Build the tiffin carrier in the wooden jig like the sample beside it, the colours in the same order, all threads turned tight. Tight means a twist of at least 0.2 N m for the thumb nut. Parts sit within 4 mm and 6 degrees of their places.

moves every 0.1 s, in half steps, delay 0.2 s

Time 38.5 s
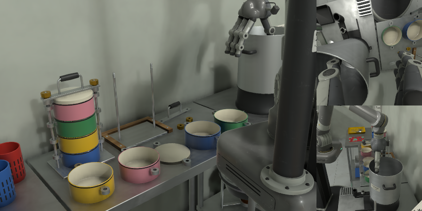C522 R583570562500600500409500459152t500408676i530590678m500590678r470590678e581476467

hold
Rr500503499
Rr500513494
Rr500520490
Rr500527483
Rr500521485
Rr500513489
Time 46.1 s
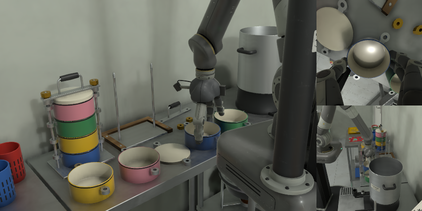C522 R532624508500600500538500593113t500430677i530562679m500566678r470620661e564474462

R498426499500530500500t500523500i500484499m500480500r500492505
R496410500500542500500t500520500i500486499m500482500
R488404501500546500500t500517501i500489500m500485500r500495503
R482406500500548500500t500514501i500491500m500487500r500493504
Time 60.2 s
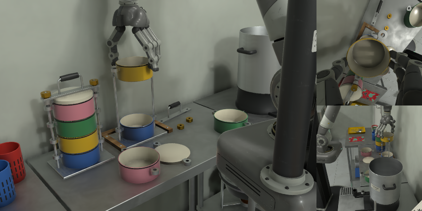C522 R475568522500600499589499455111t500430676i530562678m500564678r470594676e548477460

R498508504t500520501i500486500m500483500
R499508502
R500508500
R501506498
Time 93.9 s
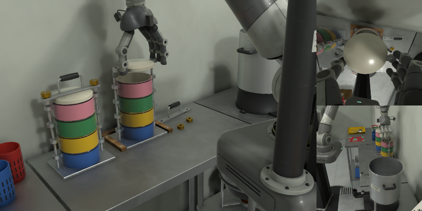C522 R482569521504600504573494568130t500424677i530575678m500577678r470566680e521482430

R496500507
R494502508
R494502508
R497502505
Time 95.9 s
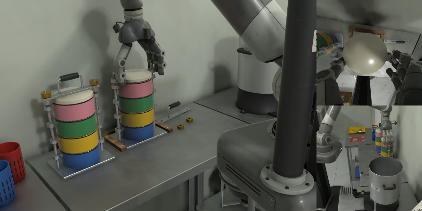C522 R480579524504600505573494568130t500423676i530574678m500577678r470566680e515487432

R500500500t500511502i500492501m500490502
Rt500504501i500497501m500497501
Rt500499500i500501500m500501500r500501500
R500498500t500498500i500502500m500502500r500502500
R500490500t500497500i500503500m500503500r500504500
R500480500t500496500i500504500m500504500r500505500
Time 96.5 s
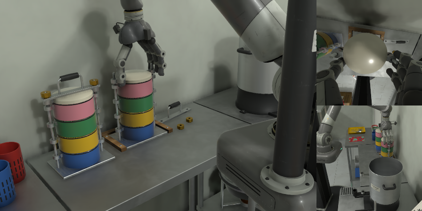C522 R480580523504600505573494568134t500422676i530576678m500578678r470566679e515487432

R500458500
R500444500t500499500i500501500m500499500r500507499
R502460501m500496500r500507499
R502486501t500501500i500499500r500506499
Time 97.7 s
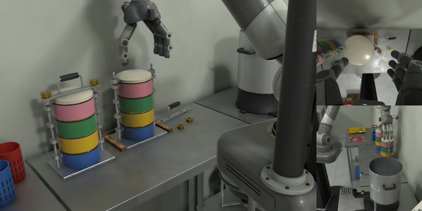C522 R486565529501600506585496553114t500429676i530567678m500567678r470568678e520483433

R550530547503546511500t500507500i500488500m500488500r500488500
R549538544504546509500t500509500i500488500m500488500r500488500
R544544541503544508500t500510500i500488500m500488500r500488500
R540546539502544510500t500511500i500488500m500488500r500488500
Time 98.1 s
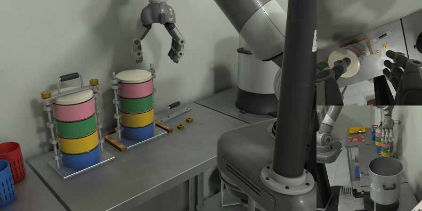C522 R497570540496600509598502520093t500435676i530553678m500551678r470552678e517486437

R542550540502544513500t500511500i500488500m500490500r500489500
R541552538502544513500t500510500i500495500m500495500r500495500
R539552534501544512500t500512500i500495500m500497500r500496500
R534556534499544511500t500512500m500498500
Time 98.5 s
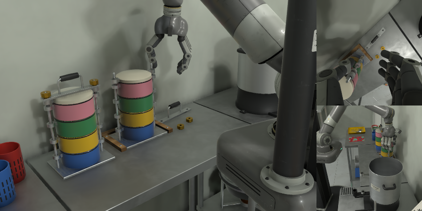C522 R506581549491599512598510486068t500447676i530539678m500538678r470538678e513491444

R528562533499544511500t500501500i500499500m500499500r500499500
R521564529501544512500t500506499i500495499m500495499r500495499e472546532
R510566523500544513500t500503500i500499500m500499500r500499500
R503568520498542512500t500505500
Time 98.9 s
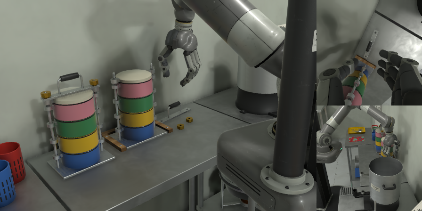C522 R513594557487598514587518453057t500456676i530536678m500536678r470536678e508498452

R500558513498530508500i500500501m500500501r500500501
R496542507500516504500t500510498i500496499m500496499r500495499
R496520503t500502500i500501500m500501500r500501500
Rr500502500
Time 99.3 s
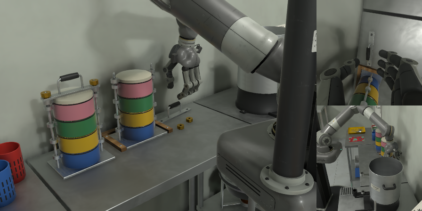C522 R514608561484597516569523432050t500461676i530534678m500535678r470535678e503508458

hold
hold
R494528506503500504500t500503500i500496500m500496500r500496500
R489556512506500506500t500504500i500495500m500495500
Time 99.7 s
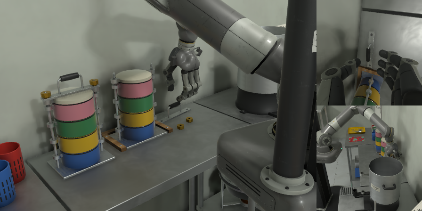C522 R513609561483597517568524431049t500463675i530535678m500535678r470535678e502510459

R487560511t500504500i500495500r500495500
R489548508t500504500i500495500m500495500r500495500
R494534508t500504500i500495500m500495500r500496500
R495522504t500504500i500495500m500495500r500496500
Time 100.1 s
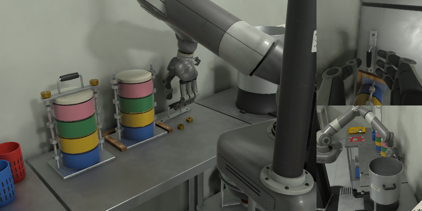C522 R511620563481596519568527432041t500467675i530530678m500531678r470531678e500514462

R497508501t500504500i500495500m500495500r500496500
Rt500504500i500495500m500495500r500496500
Rt500504500i500495500m500495500r500496500
R500500500t500504500i500495500m500495500r500496500
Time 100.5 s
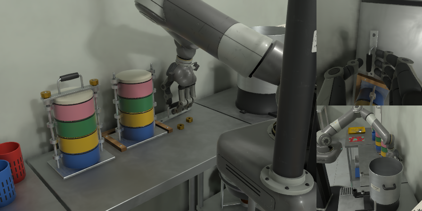C522 R510624564481596520568527432030t500471675i530524678m500525678r470526678e499517464

Rt500504500i500495500m500495500r500496500
Rt500504500i500495500m500495500r500496500
Rt500504500i500495500m500495500r500496500
Rt500504500i500495500m500495500r500496500
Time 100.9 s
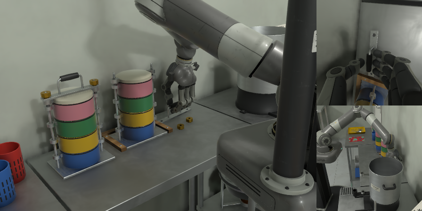C522 R510624564481596520568527432020t500476675i530518678m500519678r470521678e499517463

Rt500504500i500495500m500499500r500496500
Rt500499500i500495500r500496500
Ri500500499m500501499r500496500
Ri500501499r500496500
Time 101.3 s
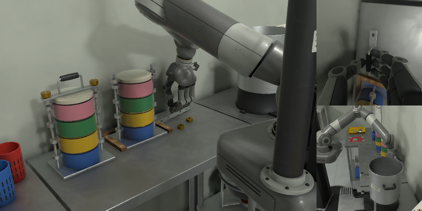C522 R510624564481596520568527432015t500478676i530514678m500516679r470517678e499517463

Rr500495500
Rt500504499i500497500m500498500r500499500
Rt500512496i500493498m500494499r500496498
Rt500513496
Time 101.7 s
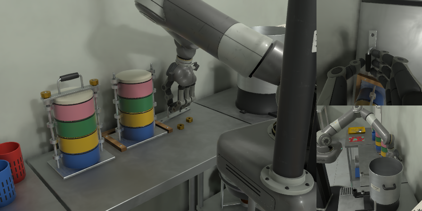C522 R510624564481596520568527432017t500476676i530514678m500517678r470513678e499517463

Rt500513495i500493497m500494498r500494497
Rt500515494i500492497m500493497r500492497
Rt500516493i500491496m500492496r500491496
Ri500490497m500491497
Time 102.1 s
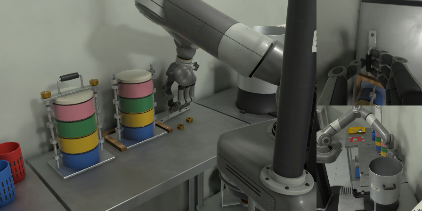C522 R510624564481596520568527432013t500479675i530513678m500515678r470513678e499517463

Rt500516494
R500496500
R500474500e503492495
R501448498e507476486
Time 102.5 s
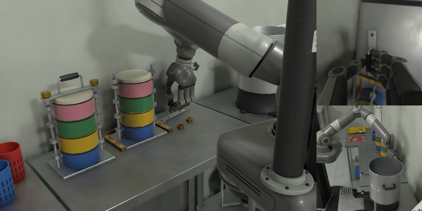C522 R510624564481596520568527432012t500479675i530512678m500515678r470513678e499517463

R504420488e514458473
R508404477t500517493i500490495m500491496r500491496e518446462
R511404458t500520492i500488495m500489496r500489496e522440446
R516410440t500522490i500487494m500488495r500488495e524438433
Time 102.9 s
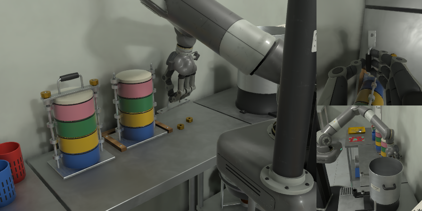C522 R510610562481596520568527432012t500479675i530512678m500515678r470512677e501512460

R518418428t500523490i500487494e527440424
R519422422e530442418
R513426419m500488495e531450412
R503426418e527462410
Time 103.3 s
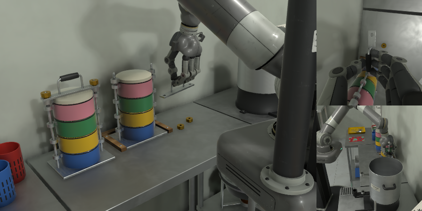C522 R514591549481596520568528432012t500480675i530512678m500515677r470512677e506498445

R486428420496504498500
R469430422495510497500
R450436428495512497500
R432442437495512497500
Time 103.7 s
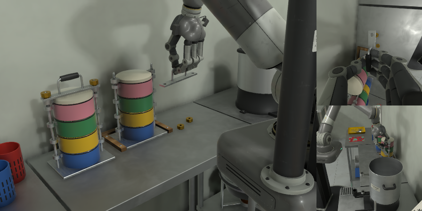C522 R513575531482596520566527430012t500480675i530512678m500515677r470512677e511489424

R414450452495510497500
R404458467495510497500
R404470485496510498500
R409482497498506499500
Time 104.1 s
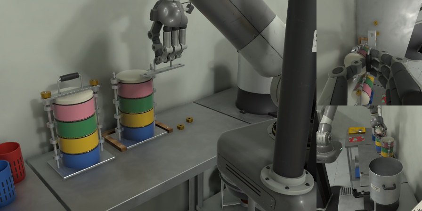C522 R497563519485597519560524424012t500480675i530512678m500515677r470512677e509494408

R432494509498502499500
R459502517
R482504513
hold
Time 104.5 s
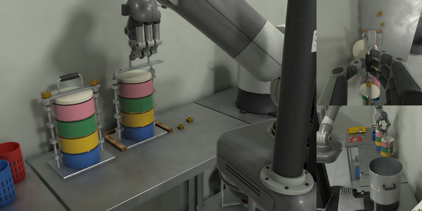C522 R481559518488598518557522421012t500480675i530512678m500515677r470512677e503500408

hold
hold
hold
R498498504
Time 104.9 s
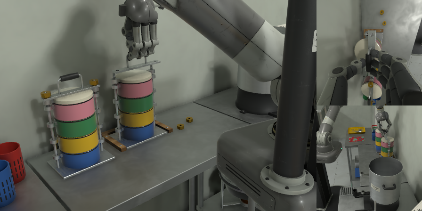C522 R479560520487598518557522421012t500480675i530512678m500515677r470512677e502501410

R494498506
R493500510
R494502511
R495500509
R495500509
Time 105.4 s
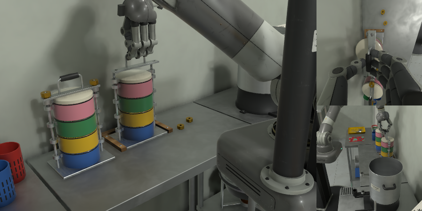C522 R478560521487598518557522421012t500480675i530512678m500515677r470512677e501501411

R494500508
R494500508500502500500
R495500509
R495500509
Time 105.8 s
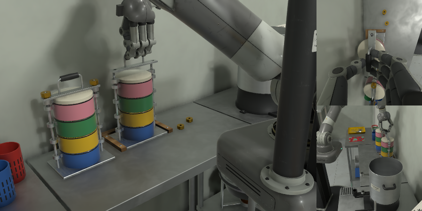C522 R476560523487598518557522421012t500480675i530512678m500515677r470512677e500501413

R496504507
R498508504
R500508500
R500506500
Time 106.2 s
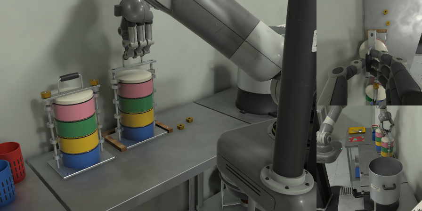C522 R475561525488598518557522420012t500480675i530512678m500515677r470512677e499502415

R500506500
R500508500
Ri500486493m500487494
hold
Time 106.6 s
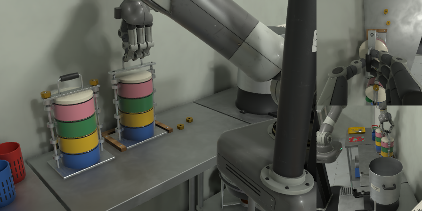C522 R475563525488598518556522420012t500480675i530512678m500515677r470512677e499503415

hold
R502508501
R502516501
R500518500
